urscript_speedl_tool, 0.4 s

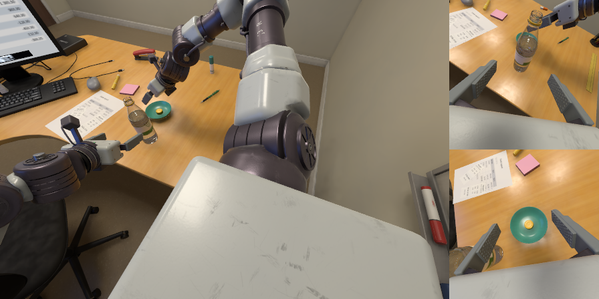R -287 455 580, -60 72 36, 52 0 86, 104. L -317 409 316, 0 55 83, 100 0 0, 104. Camera 580, 0 83 55, 100 0 0

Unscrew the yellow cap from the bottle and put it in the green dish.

speedl(in_tool([0.002, 0.001, -0.001, 0.00, 0.01, 0.00]), a=5) # right
rq_move(0) # right
speedl(in_tool([0.000, -0.001, 0.001, 0.00, 0.00, 0.00]), a=5) # left
rq_move(0) # left
